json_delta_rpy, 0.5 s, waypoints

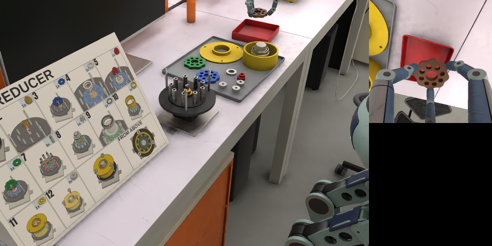R 516 -404 93, 0 0 -100, -20 -98 0, 67, tips 0 -36 146, 39 21 146, -38 22 146. Base. Camera -3 917 657, 42 -67 -61, -85 -53 0

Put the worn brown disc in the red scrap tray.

{"arm": {"position": {"x": -4.5, "y": 7.9, "z": -32.8}, "rotation": {"roll": -0.1, "pitch": 0.0, "yaw": 0.5}, "grip": 0.37, "thumb": {"thumb_x": 0.0, "thumb_y": 8.2, "thumb_z": -1.8}, "index": {"index_x": -9.3, "index_y": -6.4, "index_z": -1.9}, "middle": {"middle_x": 9.2, "middle_y": -6.6, "middle_z": -1.9}}, "base": {"forward": -0.1, "left": 0.0, "turn_left": 0.0}}
